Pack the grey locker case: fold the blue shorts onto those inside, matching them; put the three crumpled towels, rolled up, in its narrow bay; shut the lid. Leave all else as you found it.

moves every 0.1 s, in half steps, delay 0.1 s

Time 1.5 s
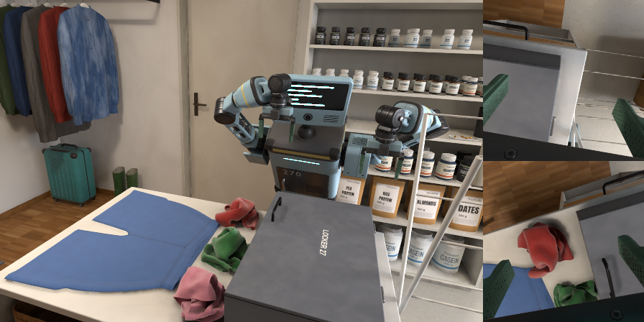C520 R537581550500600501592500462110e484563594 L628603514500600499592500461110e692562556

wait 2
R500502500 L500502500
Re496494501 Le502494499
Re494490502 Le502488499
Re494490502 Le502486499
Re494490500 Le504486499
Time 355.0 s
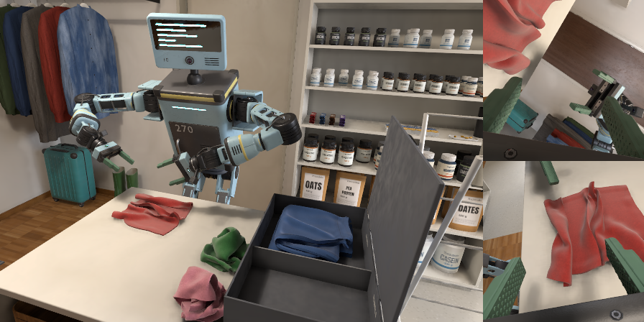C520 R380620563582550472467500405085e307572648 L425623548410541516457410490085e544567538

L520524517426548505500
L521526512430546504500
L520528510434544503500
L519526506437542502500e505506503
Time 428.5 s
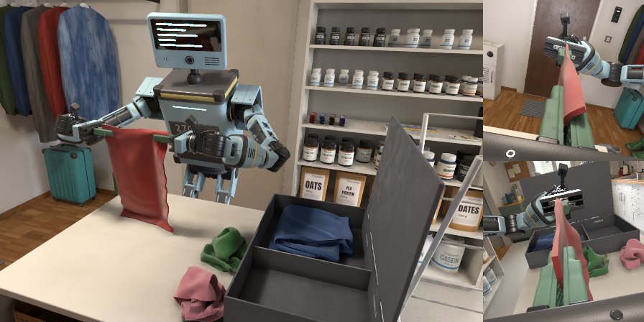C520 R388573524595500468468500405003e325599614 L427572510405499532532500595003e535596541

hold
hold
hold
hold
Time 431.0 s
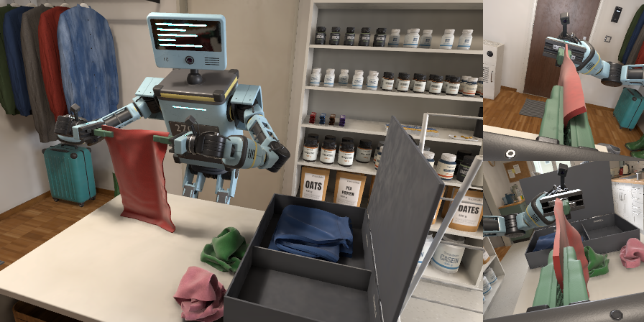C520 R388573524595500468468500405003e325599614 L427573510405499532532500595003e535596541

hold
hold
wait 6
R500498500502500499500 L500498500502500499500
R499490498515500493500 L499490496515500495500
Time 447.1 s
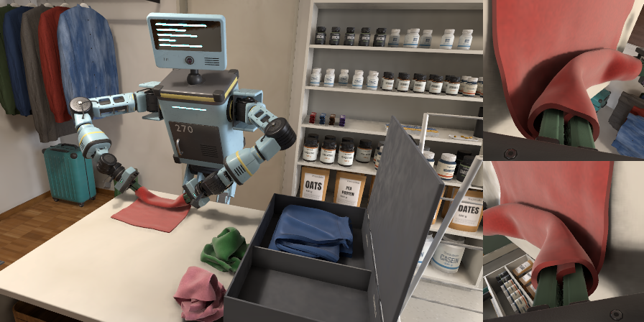C520 R400653560578560483442580516003e316572615 L438653547428560535444420521003e538571536

R500500500500500500510 L502498499500500500510
R500500500500500500509 L502498499500500500509
L500500500
hold
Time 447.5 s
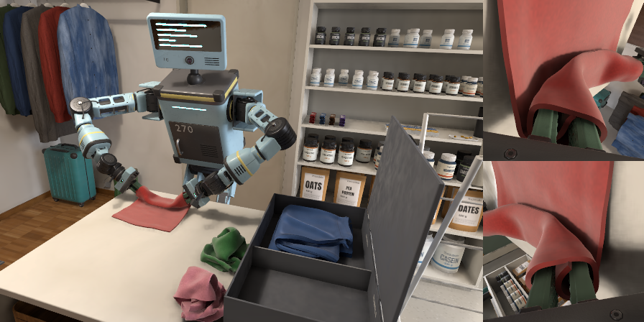C520 R401653560578560483442580516012e316572615 L438653547428560535444420522011e538571536

R498500501
R498500501502500499500 L502500499501500502500
R496498501503500497500 L504498499
R494496502 L508496498503498501500
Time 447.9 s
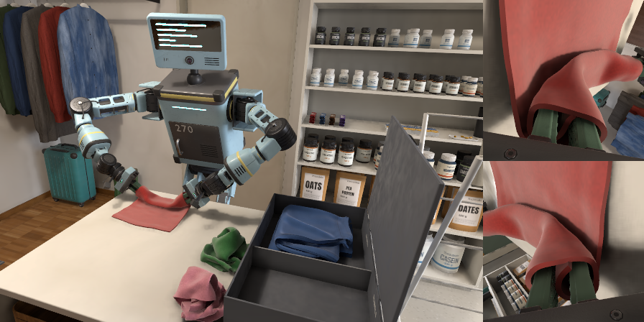C520 R400653560579559484443580517012e316572615 L438653547427559535445419521011e538572536

R489496504 L510494497
R484494503 L515494495500500500500
R482492504 L518492492
R480490504 L518490490
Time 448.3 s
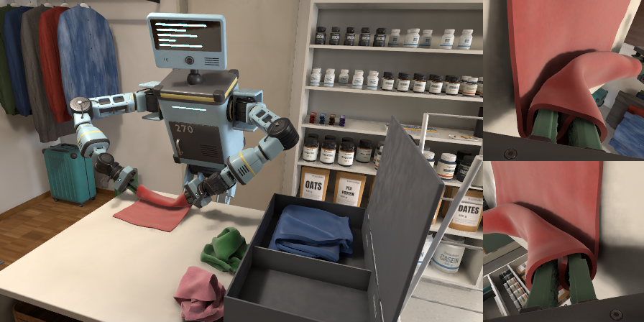C520 R398652560579559484444581517012e315572617 L441652546427558535445419521011e541572537

R480488504 L518488490
R478488505 L520488491
R477488506 L522488491
R477488506 L522488491
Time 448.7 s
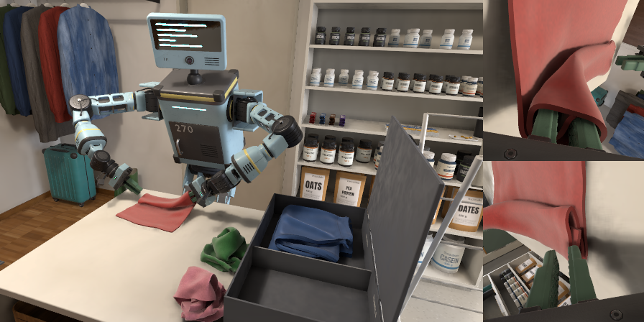C520 R393649561579559484444581518012e313570620 L445649544427559535445419521011e545570539

R477488506 L522488491
R477488506 L522488491
R476488504 L522486491
R476488504 L522486489
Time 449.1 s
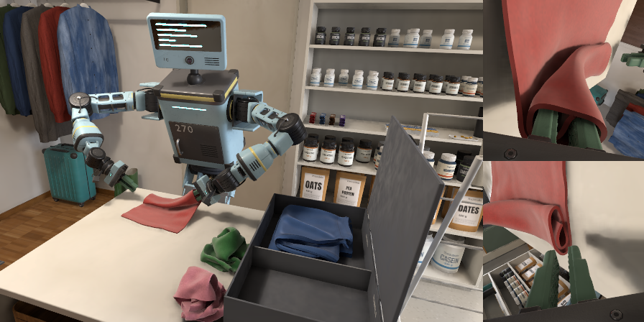C520 R388647563579559484444581517012e311569625 L450647541427559535445419521011e549568541

R478488505498500501503 L520488491498502501504
R490488503493494504500 L511488496492506501500
R503486503488488508507 L501486504486510502507
R507486502484486509500 L496486506482514502500
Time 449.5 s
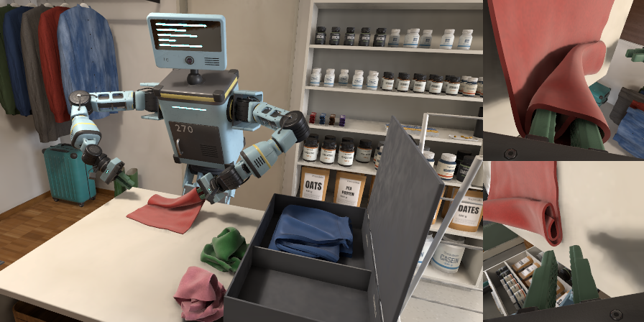C520 R384644563578560484441580513019e310567628 L453644540428560535446420526018e552566542

R507488502482486510503 L496488506482514502504
R509486501482486510500 L494486506480514502500
R511486501482486510504 L494486506480514502504
R510486499482486510500 L493486504477516501500
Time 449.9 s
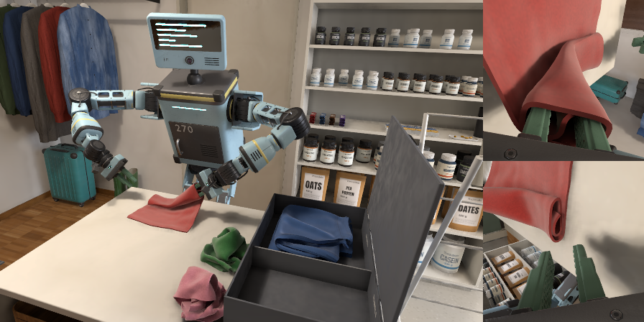C520 R386641564575564484435576496026e310564628 L452641541430563533451424543025e552563542

R511486501482484510505 L493486504477516501506
R510488499481484513500 L491486505478516503500
R510488499479484513504 L491488505475516502507
R510488499478482511500 L493490504475518502500
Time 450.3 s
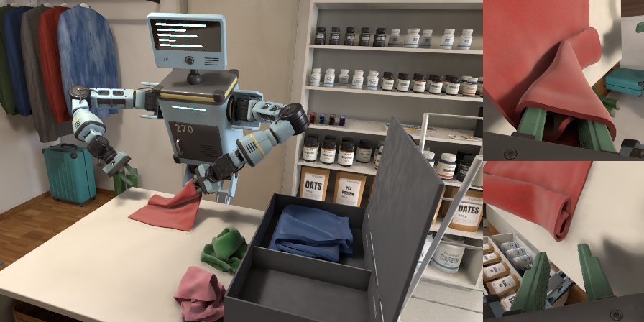C520 R388638564571568483430568477035e311560627 L450638542433568530459432561033e551558542

R512490498478482511505 L493490504475518502505
R513492496479482513500 L491492505475518502500
R513494496479482513504 L489492504473518502505
R513496494477482514500 L490496503473518502500
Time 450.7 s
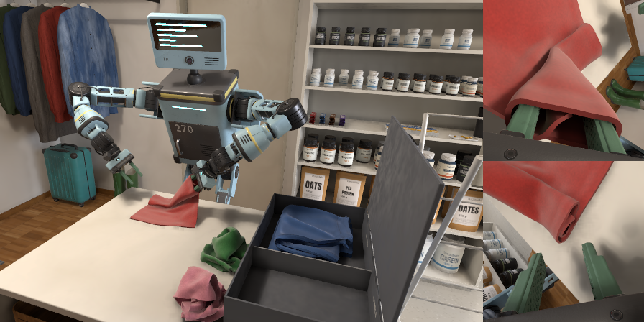C520 R391636563567572482429556457044e312557625 L448636543435572526470445578043e548554541

R513498496477480514506 L490498503473520502506
R513498494481480513500 L488500502475522502500
R513500494483478514506 L489502504479524499506
R513502494485476513500e518478471 L490502503480524498500e470480491
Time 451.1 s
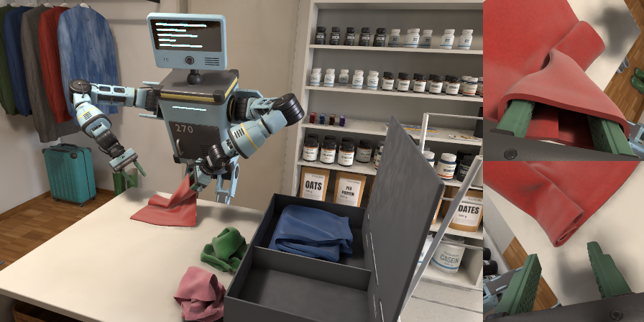C520 R394635562562575480432540439056e314553621 L446635544438575522484461591056e544549540

R513502496485476513506e519478468 L490502503480524498506e469480495
R513502494485478513500e522482470 L490502501482524497500
R513504494488478514505e517484474 L490502501482522497505
R514502491487478513500e520486472 L490502501482522497500
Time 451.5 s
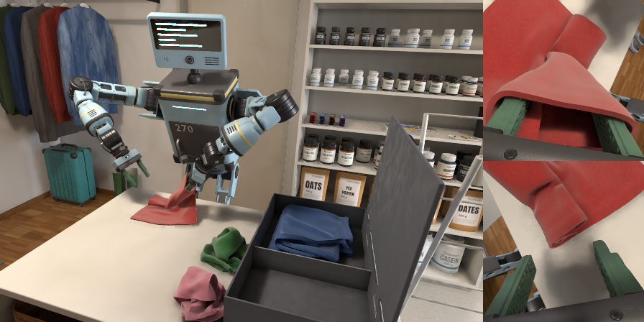C520 R397636560558580482440526424067e318548615 L444636544443579522501475597067e538546538

R515502493487478513504e519482475 L490502501482522497505
R514500491487480513500 L489500497482522497500
R513508494489482512505 L491508499484520497504
R511504490489482510500 L491504499485518499500
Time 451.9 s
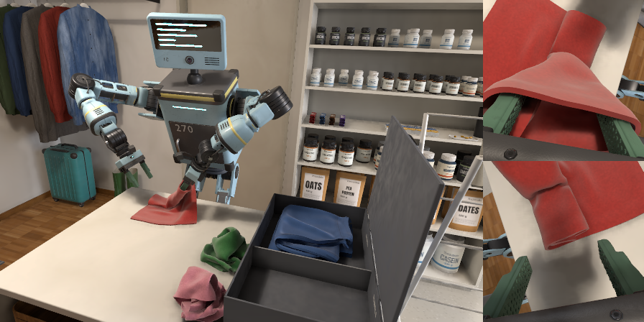C520 R400637559552584484452513413076e322545609 L442637545448583520517488598076e532543537

R512504492489482510504 L491504499487518498504
R512504492490482509500 L491504499486518496500
R512504492490484509500 L489504499487518498500
R507504496494490506500 L493502498491510499500
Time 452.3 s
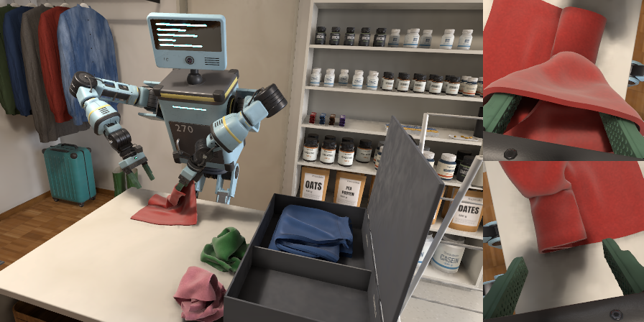C520 R403638557548586484464503407080e327543604 L439637544452586518531498595080e526541536

hold
hold
hold
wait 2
L506504500501500504490
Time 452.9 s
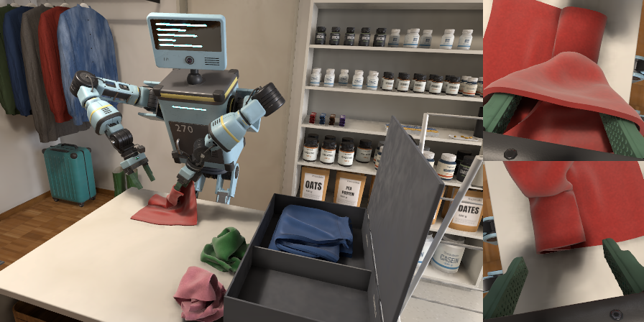C520 R403638557547587483466500406080e329542602 L439638544453587517534500594080e524540536

L512506498502500506490
L515508495502500506490
L513508496502500506490
L514510498502500506490
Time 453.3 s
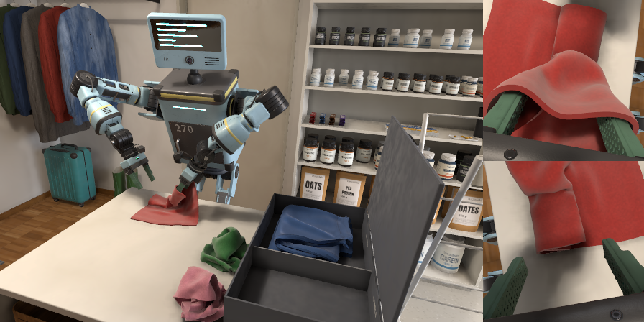C520 R403638557547587483466500406080e329542602 L441639544450585518534500594069e529543536

L514508498504500505490
L516510497506494506490e542540505
L515512495511490507490
L515512495513488506490
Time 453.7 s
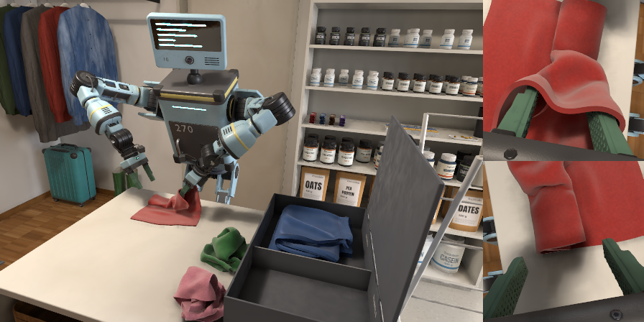C520 R403638557547587483466500406080e329542602 L444641543446582519532499595049e536549537

L515512495512486504490
L513510496512484504490
L513512496513484506490
L513510496516482505490
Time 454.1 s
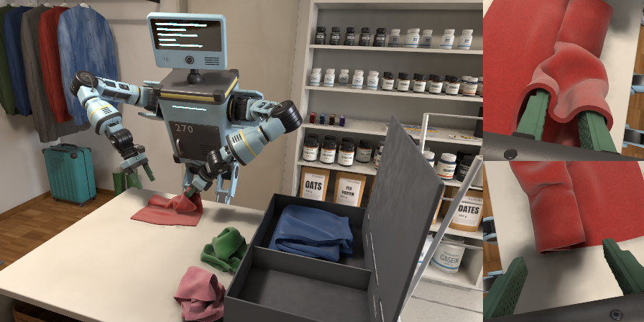C520 R403638557547587483466500406080e329542602 L447643542441578521522491597029e543556538

L514510498521480501490
L512510498523480499490
L511510496521478499494
L511510496521478499495
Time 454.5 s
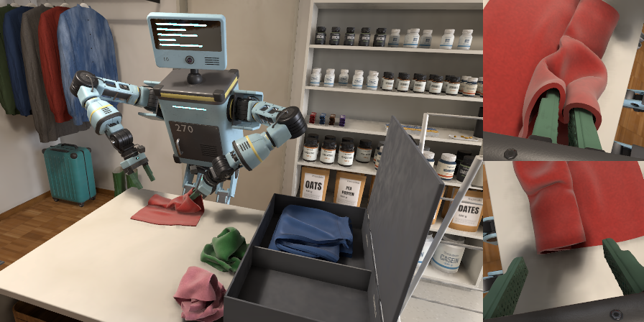C520 R403638557547587483466500406080e329542602 L450646541437574523508477597011e549562541

L511508496523478501500
L510508497523478501500
L509508495523478499500
L507508496523478499500
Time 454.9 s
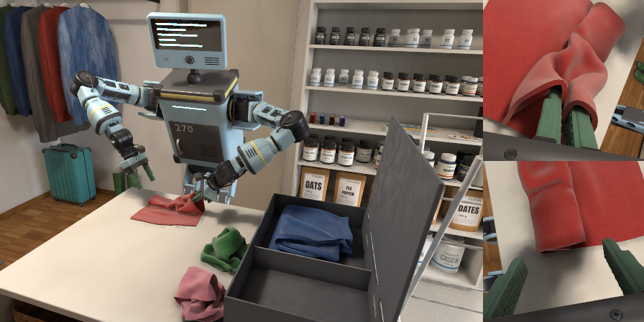C520 R403638557547587483466500406080e329542602 L453648540433570524492460591006e552566543

L508508498523478501500
L508506498523480499500
L508506498524482496500
L506506498523484494490
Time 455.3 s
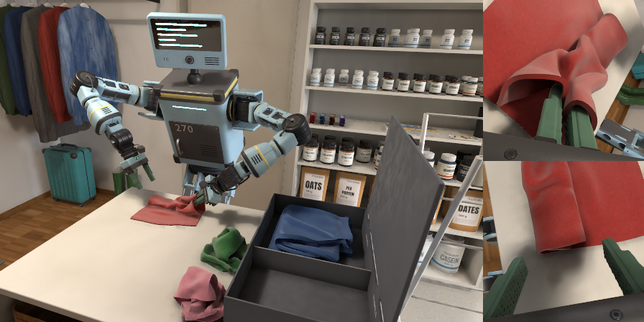C520 R403638557547587483466500406080e329542602 L455649540429566525477445580006e555569544

L506506500523486494500
L506506498523486494500
L506506498524486496500
L504504499524486496500
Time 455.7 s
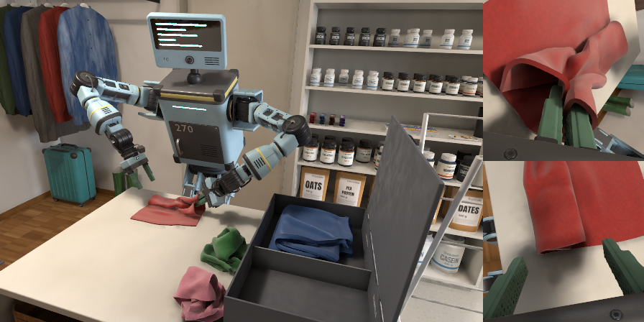C520 R403638557547587483466500406080e329542602 L456651539429565529466433566005e555571544

L504504499523486494500
L504504499522486495500
L504506499520488496500
L504504499520488496500
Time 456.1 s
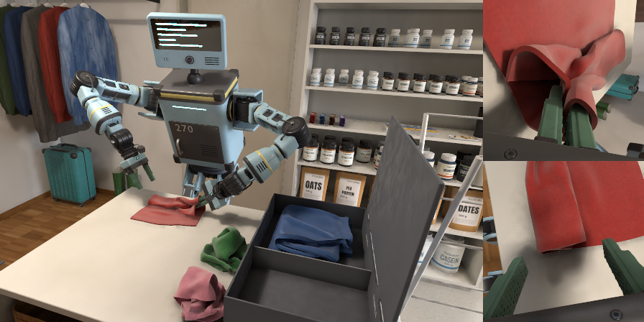C520 R403638557547587483466500406080e329542602 L457652539428562532457425550005e555572545

L501504497520488496500
L501504497520488496500
L502502499518490496500
L502500499512494498500
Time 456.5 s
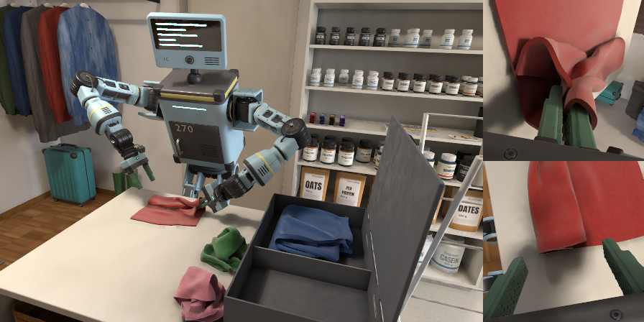C520 R403638557547587483466500406080e329542602 L457653539427559535451420534005e554574544

hold
hold
hold
R519502494500500500503
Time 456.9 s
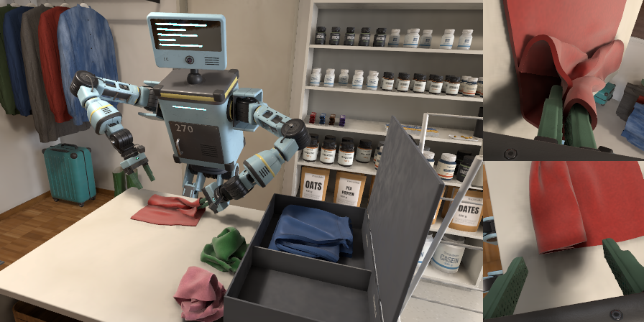C520 R403638557547587483466500406080e329542602 L458653539427558536449419529005e554574544

R539504489500500500506
R546508487 L502500499500498500500
R544512488500500500504e550486460
R541516489 L500500500
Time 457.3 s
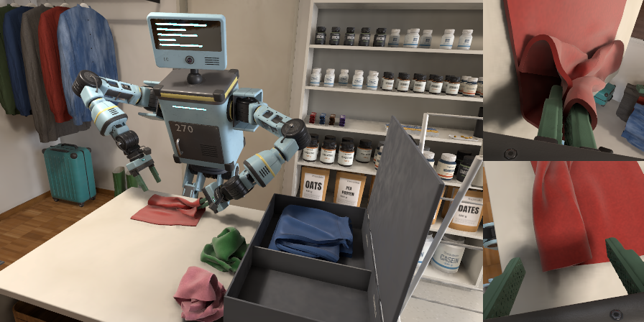C520 R411639554547587484466500406090e335540596 L458653539427558535449419529005e554574544

R539518489500500500504e557484462
R533522491e569482460
R527526491500500500503e570480464 Le501504502
R517526494e556490473
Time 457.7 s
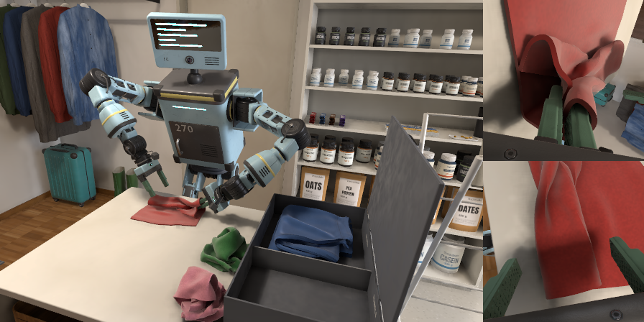C520 R419644552547587484467500406097e348537587 L458652538427558535449419529005e555574545

R506530498e525514481
R501528497500500500500e504522486
R497532499502500499500e501530489
R497520499e498518494
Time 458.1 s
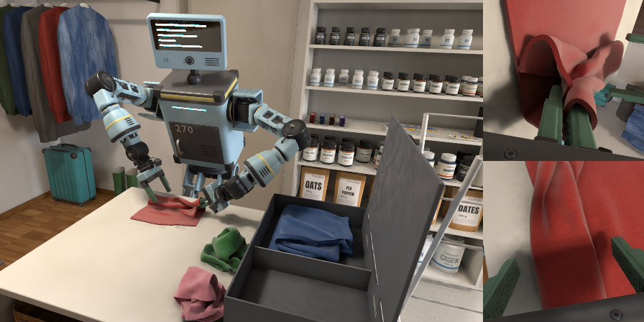C520 R421651552547587484467501406097e355539583 L458653539427558535449419529005e555575545

R501504497e499506496
Re501502497
hold
hold
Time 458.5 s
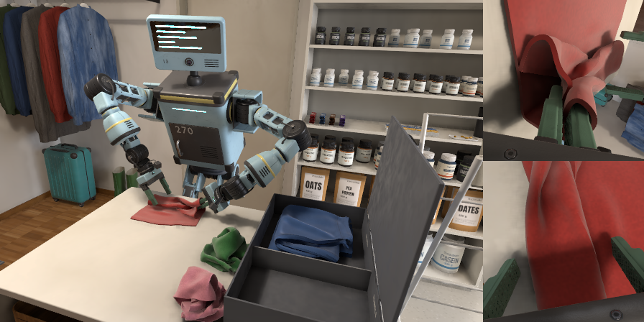C520 R421652551547587484467501406097e355542582 L458653539427558535449419529005e555575545

hold
R500502500
R498510501
R498516501
R500512500
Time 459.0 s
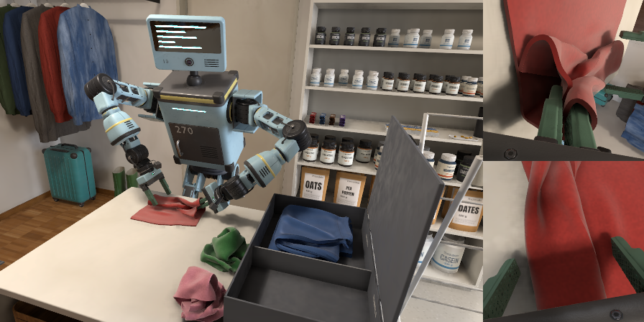C520 R420653551547587484467501406097e356542581 L458653538427558535449419529005e555575545

hold
R499500498500500500500
hold
R500500500
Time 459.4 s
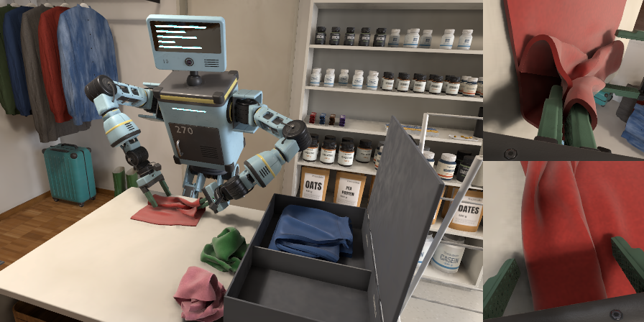C520 R420654551547587485467501406097e355543581 L458653538427558535449419529005e555575545

hold
hold
hold
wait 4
R490490501
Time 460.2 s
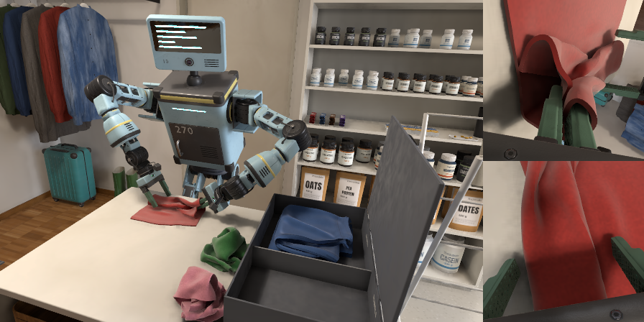C520 R420654551548587485467501406097e355543581 L458653539427558535449419529005e555575545

R480480502e460498519
R472476505e458492524
R472472505498500501500e455490530
R472468505e456488533
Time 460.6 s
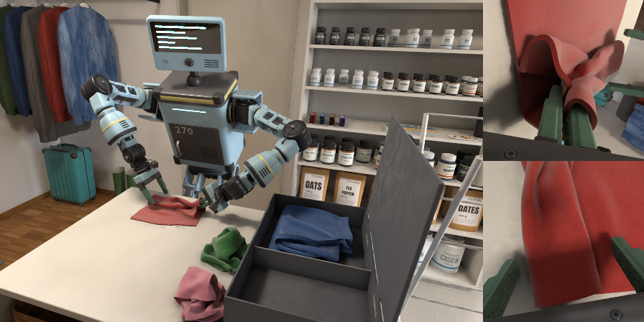C520 R416651552547587485467501406097e349543585 L458653539427558535449419529005e556575545

R471470509e456494533
R472468511e457494535
R472466511e456492540
R474472511500500500500e461498536
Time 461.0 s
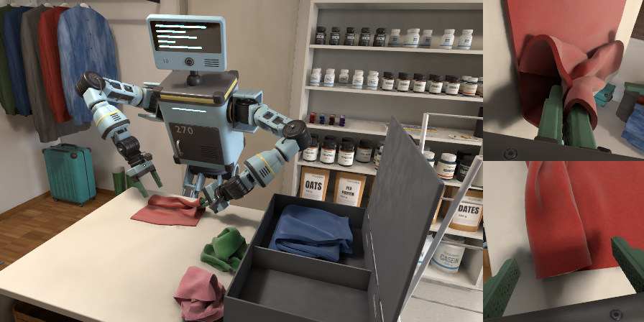C520 R410644554547587484467500406097e339540592 L458653538427558535449419529005e555575545

R476472510e462494538
R479468507
R482478510
R489486504
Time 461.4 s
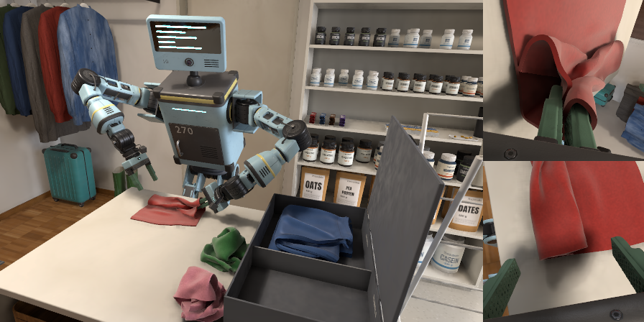C520 R405637556547587484466500406097e332539600 L458653539427558535449419529005e556575545

R496496501
hold
hold
R500500500
R499500498498498501500
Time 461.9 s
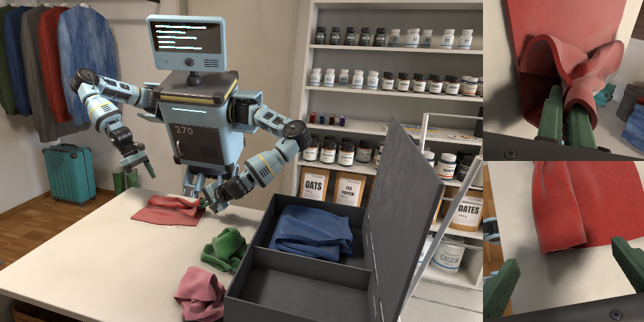C520 R403635556547587484466500406097e330539602 L458653538427558535449419529005e556575545

R501500496494494500500
R504500494492492501500
R506498492488488502500
R505498490484484503500
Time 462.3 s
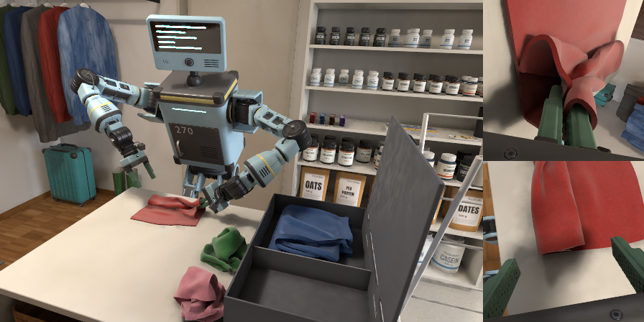C520 R404635556548586482470497405097e330539602 L458653539427558535449419529005e556575545

R506498487482480502500
R508496485478476503500e494514500
R509494482473472502500
R513494481472470503500
